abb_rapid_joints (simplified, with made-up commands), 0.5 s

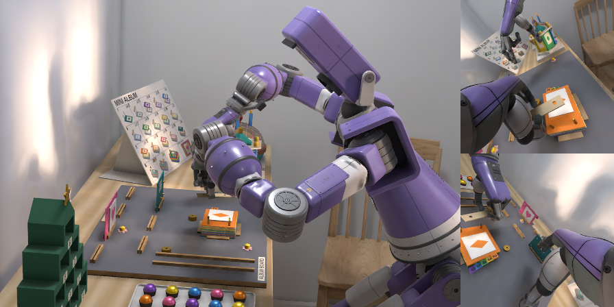R joints 138 54 -91 127 75 -70 53, 479 -104 174, 0 0 -100, 91 43 0, 96, tips 15 -12 123, 24 106 124, 6 107 125, -10 40 66. L joints 95 47 -50 110 93 -79 -20, 480 102 119, -4 -1 -100, -25 97 0, 9, tips 18 -30 106, 18 -63 108, 6 -45 63, -10 -42 56. Torso joints 329. Base. Camera 365 1854 763, 4 -96 -28, -100 -5 6
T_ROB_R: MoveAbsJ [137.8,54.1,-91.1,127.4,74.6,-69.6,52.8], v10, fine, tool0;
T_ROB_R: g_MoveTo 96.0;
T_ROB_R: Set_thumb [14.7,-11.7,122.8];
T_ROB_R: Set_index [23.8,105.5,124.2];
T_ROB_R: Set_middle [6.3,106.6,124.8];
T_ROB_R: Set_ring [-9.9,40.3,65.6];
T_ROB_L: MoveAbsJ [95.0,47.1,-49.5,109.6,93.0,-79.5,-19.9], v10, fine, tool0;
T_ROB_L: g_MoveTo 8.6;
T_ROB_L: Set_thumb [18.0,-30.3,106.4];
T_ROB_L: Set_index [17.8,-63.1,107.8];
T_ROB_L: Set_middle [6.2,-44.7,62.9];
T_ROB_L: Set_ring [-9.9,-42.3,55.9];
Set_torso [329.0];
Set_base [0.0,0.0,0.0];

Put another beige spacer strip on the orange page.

T_ROB_R: Set_thumb [14.8,-11.8,122.7];
T_ROB_R: Set_index [23.7,105.9,124.9];
T_ROB_R: Set_middle [6.3,106.7,124.8];
T_ROB_R: Set_ring [-9.9,40.7,65.9];
T_ROB_L: MoveAbsJ [89.5,47.9,-50.0,108.5,96.0,-79.4,-32.9], v100, fine, tool0;
T_ROB_L: g_MoveTo 0.0;
T_ROB_L: Set_thumb [18.6,-38.8,102.7];
T_ROB_L: Set_index [19.8,-54.7,103.8];
T_ROB_L: Set_middle [6.2,-44.7,62.8];
T_ROB_L: Set_ring [-9.9,-42.4,55.8];
Set_base [-0.1,0.0,0.0];
